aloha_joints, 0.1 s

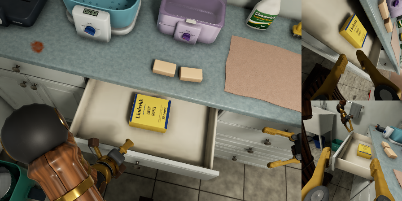R joints 103 34 30 88 36 -61 37, 450 -106 960, -15 96 -23, 99 15 1, 100. L joints 125 43 -21 133 128 -55 55, 359 350 880, 71 -26 -66, 54 -41 74, 25. Torso joints 437. Camera 164 307 1686, 43 0 -90, 21 -97 10
[2.181, 0.757, -0.361, 2.320, 2.233, -0.963, 0.964, 0.25, 1.796, 0.592, 0.516, 1.539, 0.620, -1.062, 0.641, 1.00, 0.437]

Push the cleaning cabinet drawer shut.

[1.835, 0.809, -0.232, 2.305, 2.344, -1.274, 0.625, 0.08, 1.796, 0.592, 0.516, 1.540, 0.620, -1.062, 0.641, 1.00, 0.437]
